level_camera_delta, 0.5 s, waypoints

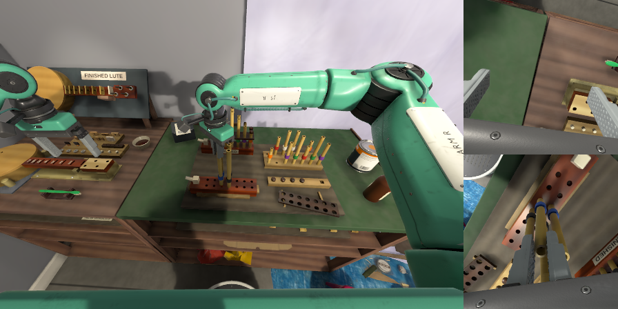R -46 367 385, 1 100 1, -67 0 74, 14. L -467 323 341, 0 100 0, -100 0 -1, 110. Base. Camera 1523, 0 70 72, 100 0 0

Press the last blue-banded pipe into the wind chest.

R500506500500500500486 L500500500500500500500 B500500500
